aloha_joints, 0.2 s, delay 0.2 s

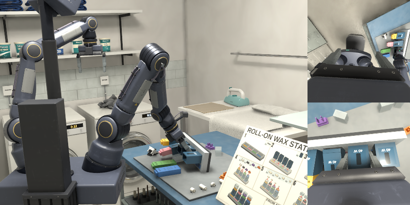R joints -67 -14 -109 137 -109 38 117, 242 -505 85, 16 -51 -85, -96 -29 0, 60. L joints -50 34 2 49 -14 113 48, 373 -55 457, 0 0 -100, 0 -100 0, 110. Torso joints 577. Base. Camera -1294 -471 622, 98 7 -20, 6 -100 -4
[-0.881, 0.595, 0.029, 0.850, -0.249, 1.968, 0.842, 1.00, -1.161, -0.252, -1.910, 2.385, -1.894, 0.663, 2.048, 0.54, 0.577, 0.000, 0.000, 0.000]

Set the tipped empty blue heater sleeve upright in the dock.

[-0.881, 0.596, 0.029, 0.847, -0.249, 1.970, 0.842, 1.00, -1.109, -0.198, -1.900, 2.244, -1.412, 0.561, 1.558, 0.47, 0.576, 0.000, 0.000, 0.000]
